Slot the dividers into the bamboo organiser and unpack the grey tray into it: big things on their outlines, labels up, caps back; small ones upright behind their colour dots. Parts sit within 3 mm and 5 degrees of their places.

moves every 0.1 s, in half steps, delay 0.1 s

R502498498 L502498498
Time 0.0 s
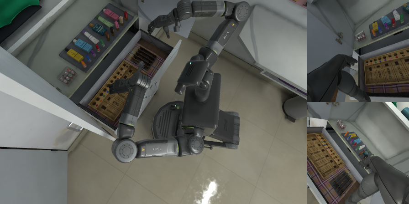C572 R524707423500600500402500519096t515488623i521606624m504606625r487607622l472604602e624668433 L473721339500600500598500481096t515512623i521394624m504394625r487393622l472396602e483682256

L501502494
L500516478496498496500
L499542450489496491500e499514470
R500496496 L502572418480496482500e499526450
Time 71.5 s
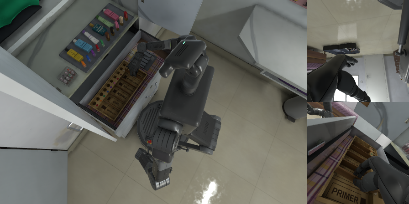C572 R486798401497598480442482421001t514539624i524554625m506555625r490542556l478541551e571734432 L553816234593466489478421557096t515512623i521394624m504394625r487393622l472396602e526746220

R498500500500508500500
R498502500500506502500
R498504500502504504500
R498504500504498504500
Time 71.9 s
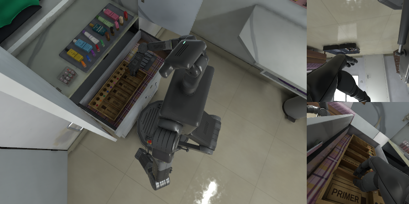C572 R485799401495598480438481424001t514539624i524554625m506555625r490542556l478541551e573734431 L553816234593466489478421557096t515512623i521394624m504394625r487393622l472396602e526746220

R498504502504492504500
R498504502502490502500
R500502502502492500500
R502502502502494500500
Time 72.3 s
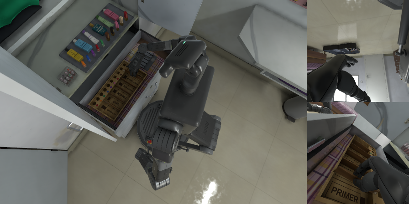C572 R485800401494598482443482420001t514539624i524554625m506555625r490542556l478541551e572735431 L553816234593466489478421557096t515512623i521394624m504394625r487393622l472396602e526746220

R502502504504494500500
R500502502504494500500
R500502502504496498500
R498506498508500497500
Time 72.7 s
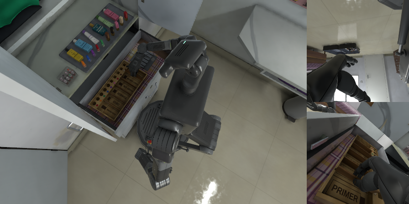C572 R486800402495599484446484417001t514539624i524554625m506555625r490542556l478541551e572734431 L553816234593466489478421556096t515512623i521394624m504394625r487393622l472396602e526746220

R497508494511502495500
R497504494506502497500
R496502498502502498500
R498500500
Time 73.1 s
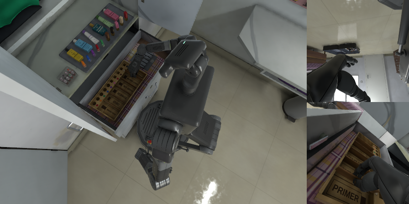C572 R485802401497599489444489418001t514539624i524554625m506555625r490542556l478541551e571735431 L553816234593466489478421557096t515512623i521394624m504394625r487393622l472396602e526746220

hold
R498500500502500500500
R498506498506500497500
R496514498511500495500
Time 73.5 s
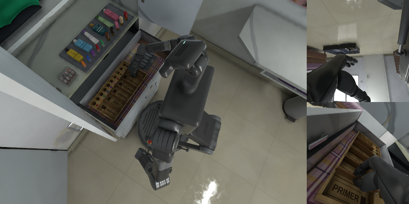C572 R485802401498600491444491418001t514539624i524554625m506555625r490542556l478541551e571735431 L553816234593466489478421557096t515512623i521394624m504394625r487393622l472396602e526746220

R496518498510500497500
R498520498506500503500
R500518500504500504500
R500516500t500508497i499496498m500496498r500501500
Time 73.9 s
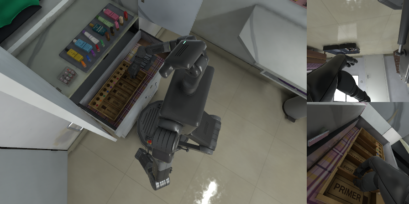C572 R485806401497600496444495417001t515539624i524554625m506555625r490542556l478541551e570735431 L553816234593466489478421556096t515512623i521394624m504394625r487393622l472396602e526746220

R500510500t500503499i500499499m500499499
Rt500499500i500501500m500501500r500499500
Ri500502500r500499500
Rt500498500i500502500m500502500
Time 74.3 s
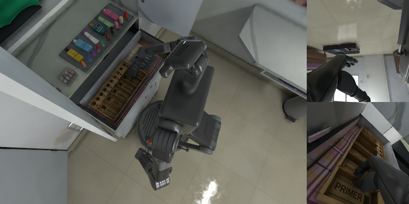C572 R485807401497600497444496417003t514538624i524555625m506556625r490542556l478541551e570736430 L553816234593466489478421556096t515512623i521394624m504394625r487393622l472396602e526746220

Rt500498500i500503500m500503500
Rt501495500i500505500m500505500r500500501l500499501
Rr500498503l501498503
Rm500502500r500499506l501498505
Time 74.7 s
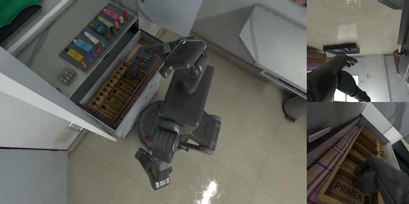C572 R485807401497600497444496417012t515533624i524560625m506561625r490541558l478540552e570736430 L553816234593466489478421556096t515512623i521394624m504394625r487393622l472396602e526746220

hold
R498496500r500500503
R498476500r500500502l500500502
R500450504t500497500i500503500m500503500r500500502
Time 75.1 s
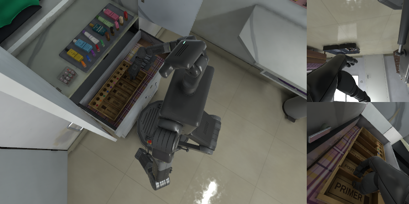C572 R485807400497600497444496417014t515532624i524561625m506561625r490540562l479539556e570736430 L553816234593466489478421557096t515512623i521394624m504394625r487393622l472396602e526746220

R503424512498502500500t500492500i500509500m500508500r500500502l500500502
R504408521t500487500i500514500m500513500r500500502l500500502
R505400527498504500500t500483500i500516500m500516500r500500502
R505398529498504500500t500482500i500517500m500517500
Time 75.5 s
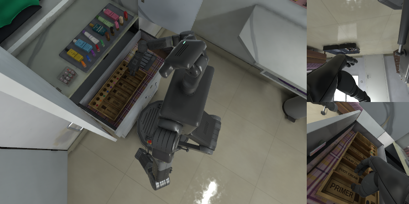C572 R486790404497600496443495418035t515522624i524572625m506572625r490540565l478539559e573730435 L553816234593466489478421557096t515512623i521394624m504394625r487393622l472396602e526746220

R505400529498504500500t500482500i500517500m500518500
R505400529498504502500t500487500i500513500m500513500
R505400529498506500500
R505398529498506500500
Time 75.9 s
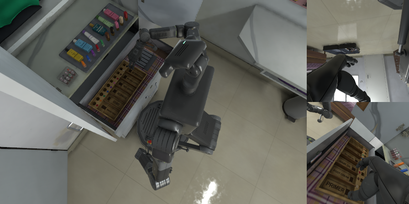C572 R488768410495600495440494420075t515502625i524592625m506592625r490540566l478539559e577718442 L553816234593466489478421557096t515512623i521394624m504394625r487393622l472396602e526746220

R503400528498504500500
R503406526498504500500e510442521
R504426521
R500448516498502500500
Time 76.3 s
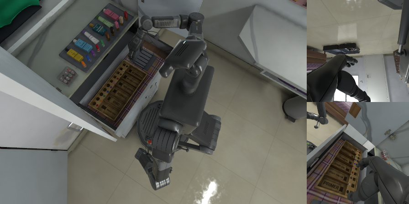C572 R489746416495600494438493422078t515500624i524593625m506593625r490540566l478539559e580703448 L553816234593466489478421557096t515512623i521394624m504394625r487393622l472396602e526746220

R499474508
hold
hold
hold
Re498510498
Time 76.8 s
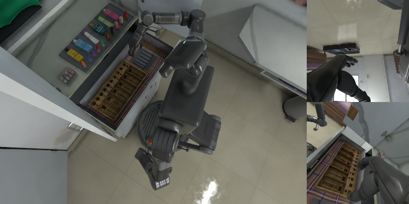C572 R489743417495600494437492423078t515500624i524593625m506593625r490540566l478539559e580702449 L553816234593466489478421557096t515512623i521394624m504394625r487393622l472396602e526746220

Re497534490
Re494552483
Re490560479
R498500500e488560477
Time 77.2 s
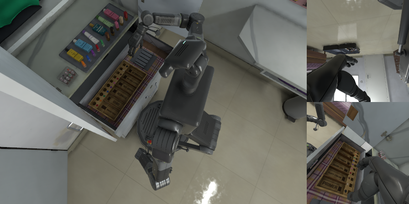C572 R489743417495600494437492423078t515500624i524593625m506593625r490540566l478539559e580708447 L553816234593466489478421557096t515512623i521394624m504394625r487393622l472396602e526746220

Re488550479
hold
hold
hold
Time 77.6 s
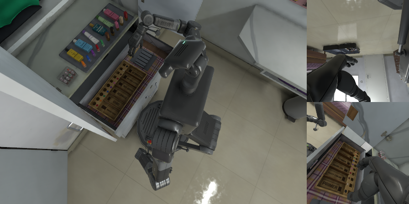C572 R489743417495600494437492423078t515500624i524593625m506593625r490540566l478539559e578717443 L553816234593466489478421557096t515512623i521394624m504394625r487393622l472396602e526746220

B499499502
B498496511
B495491523
B492486536
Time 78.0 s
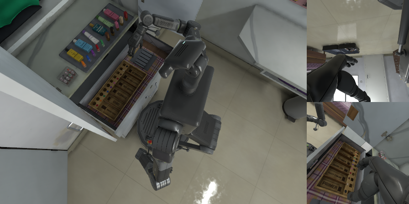C572 R488743416495600494439492421078t515500624i524593625m506593625r490540566l478539559e575717445 L556817234594466491477420556096t515512623i521394624m504394625r487393622l472396602e531746220

B489481547
B487477557
B486474565
B486473570
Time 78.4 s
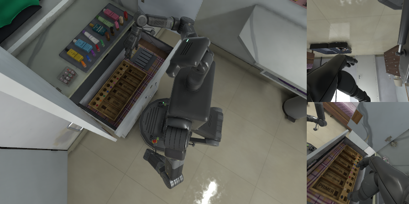C572 R482743412496600493450492414078t515500624i524593625m506593625r490540566l478539559e565717452 L573817241594466503470420552096t515512623i521394624m504394625r487393622l472396602e548746223

B485471574
B484470576
B484471573
B485472570
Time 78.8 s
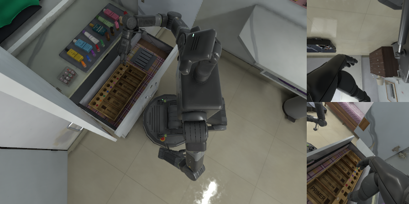C572 R471743403498600492473492404078t515500624i524593625m506593625r490540566l478539559e540717462 L602816259590466527457421543096t515512623i521394624m504394625r487393622l472396602e586746238

B486474565
B488478557
B490482547
B492485537
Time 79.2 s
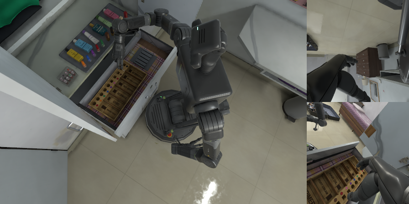C572 R465743394500600492491492401078t515500624i524593625m506593625r490540566l478539559e522717465 L621816278584466543450421535096t515512623i521394624m504394625r487393622l472396602e608746253

B495490524
B498496512
hold
hold
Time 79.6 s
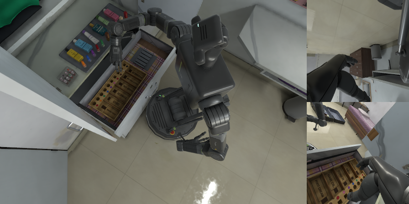C572 R463743391500600492498492400078t515500624i524593625m506593625r490540566l478539559e517717465 L626816285581466548448421531096t515512623i521394624m504394625r487393622l472396602e613746257

hold
hold
hold
hold
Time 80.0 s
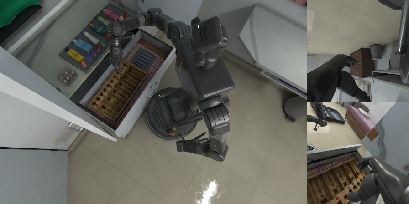C572 R463743391500600492498492400078t515500624i524593625m506593625r490540566l478539559e518717465 L626816285581466548448421531096t515512623i521394624m504394625r487393622l472396602e613746257

hold
R488500521502504502500
R477502548502508502500
R467504573504512504500
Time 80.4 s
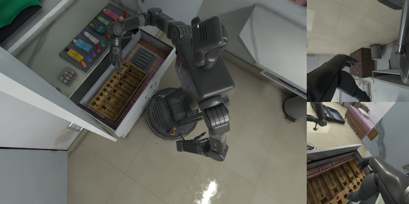C572 R463743392499600492497492400078t515500624i524593625m506593625r490540566l478539559e518717466 L626816285581466548448421531096t515512623i521394624m504394625r487393622l472396602e613746257

R457504588506516505500
R454504596505518507500
R454504598505518507500
R454506598505518507500
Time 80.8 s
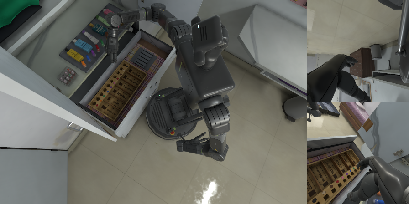C572 R454744410495600495486494401078t515500624i524593625m506593625r490540566l478539559e523712470 L626816285581466548448421531096t515512623i521394624m504394625r487393622l472396602e613746257

R454504598506516505500
R452504596508516505500
R452504596507518507500
R454504596507518507500
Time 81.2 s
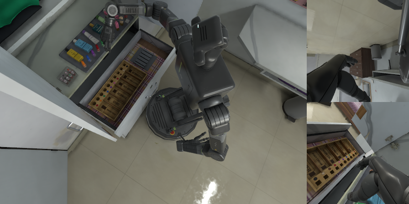C572 R443745434490600500472497404078t515500624i524593625m506593625r490540566l478539559e524710472 L626816285581466548448421531096t515512623i521394624m504394625r487393622l472396602e613746257

R454504598505518507500
R452504596505518507500
R452504596507518507500
R455502592507516507500
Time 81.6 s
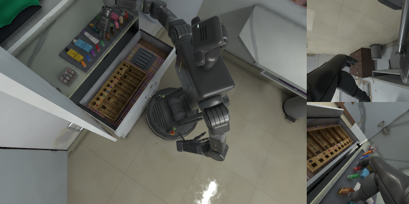C572 R432747455486599505460498408078t515500624i524593625m506593625r490540566l478539559e520708471 L626816285581466548448421531096t515512623i521394624m504394625r487393622l472396602e613746257

R457502588505516507500
R465502571506514505500
R475502548506510503500
R488500523
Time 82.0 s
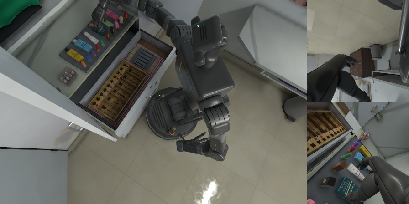C572 R425747471483598509451499413078t515500624i524593625m506593625r490540566l478539559e515706469 L626816285581466548448421531096t515512623i521394624m504394625r487393622l472396602e613746257

hold
hold
hold
hold
hold
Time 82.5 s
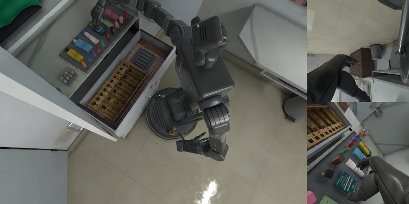C572 R423748474483598511449501414078t515500624i524593625m506593625r490540566l478539559e513706468 L626816285581466548448421531096t515512623i521394624m504394625r487393622l472396602e613746257

R498526498500500502500
R496552498t500502500i500497500m500497500
R498568498t500503500i500498500m500499500
R498562498t500512501i499494501m500494500r500500498l501500499
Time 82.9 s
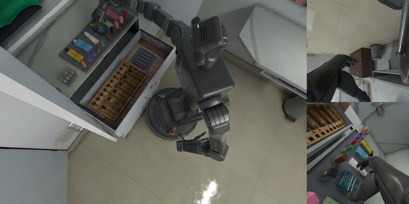C572 R423757474482598510449500414075t515502624i524591625m506591625r490540566l478539559e513710467 L626816285581466548448421531096t515512623i521394624m504394625r487393622l472396602e613746257

R500558498500500500500t500503500i500497500m500497500r500500501l501500500
R500548498t500508500i500495500m500495500r500500499
R498526498t500497500i500501500m500500499r500500501l500500501
Rt500497500i500501500m500501500
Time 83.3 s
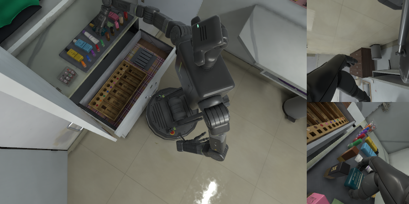C572 R423767474482598510449499414064t515508625i524587626m506587625r490540565l479539559e512714464 L626816285581466548448421531096t515512623i521394624m504394625r487393622l472396602e613746257

hold
Rt500500499i500499499m500497500
Rt500502500i500496500m500495500
Rt500504500i500495500m500495500
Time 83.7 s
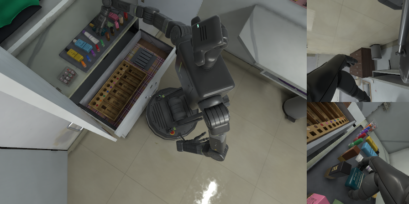C572 R423767474482598510449500414065t515506624i523587625m506586625r490540566l479539560e511714464 L626816285581466548448421531096t515512623i521394624m504394625r487393622l472396602e613746257

Rt500505500i500494500m500495500
Rt500499500i500495500m500501500
Rt500505500i500498500m500498500
Rt501518499i499494500m500492499r500500497l500500498
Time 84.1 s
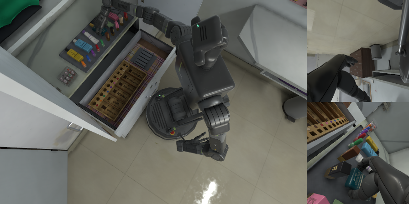C572 R423767474482598510449500414062t515506625i524583625m506584625r490540566l479539560e511714464 L626816285581466548448421531096t515512623i521394624m504394625r487393622l472396602e613746257

Rt502529496i499488499m500487497
Rt502530496i499486499m500486497r500500497l501500497
Rt502530495i499484498m500484497r500500497
Rl501501497
Rr500500497
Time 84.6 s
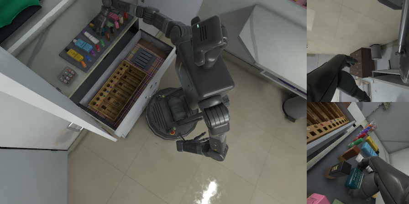C572 R423767474482598510449500414058t515509625i524583625m507583625r490540561l479539556e512714464 L626816285581466548448421531096t515512623i521394624m504394625r487393622l472396602e613746257

Rr500500497l500500498
R500494498l500500498
R500474498r500501497l500500498
R498446498
R499418492e512464523
